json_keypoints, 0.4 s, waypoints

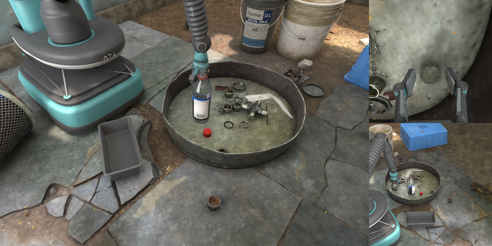R 443 352 49, 0 0 -100, -95 -30 0, 59. Camera 978 -362 725, -47 52 -72, 76 65 -2
{"arm": {"points": [442.9, 352.6, 168.7, 480.8, 364.2, 48.8, 405.5, 340.5, 48.7]}}

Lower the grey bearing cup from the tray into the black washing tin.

{"arm": {"points": [442.6, 352.3, 156.1, 480.8, 364.2, 36.3, 405.5, 340.5, 35.9]}}
